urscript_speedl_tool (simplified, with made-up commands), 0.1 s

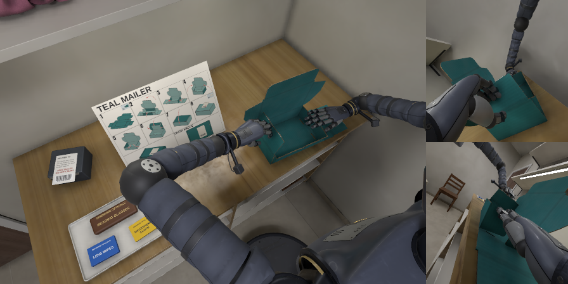R 440 870 559, -57 79 -24, -75 -62 -25, 30, tips 55 104 75, 26 143 97, 4 154 102, -18 145 98, -40 123 85. L 179 758 454, 52 80 29, -70 60 -39, 30, tips 14 -23 125, 21 -68 125, 4 -70 125, -12 -71 122, -28 -73 109. Base. Camera 870, -1 86 50, 100 1 0

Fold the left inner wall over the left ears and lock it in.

right: speedl(in_tool([0.000, 0.000, 0.000, 0.00, 0.00, 0.00]), a=5)
right: rq_move(178)
right: set_thumb([0.000, 0.000, 0.000])
right: set_index([0.000, 0.000, 0.000])
right: set_middle([0.000, 0.000, 0.000])
right: set_ring([0.000, 0.000, 0.000])
right: set_little([0.000, 0.000, 0.000])
left: speedl(in_tool([0.000, -0.049, 0.042, -0.66, 0.01, 0.01]), a=5)
left: rq_move(172)
left: set_thumb([0.000, 0.000, 0.000])
left: set_index([0.000, 0.000, 0.000])
left: set_middle([0.000, 0.000, 0.000])
left: set_ring([0.000, 0.000, 0.000])
left: set_little([0.000, 0.000, 0.000])
set_base([0.000, 0.000, 0.00])
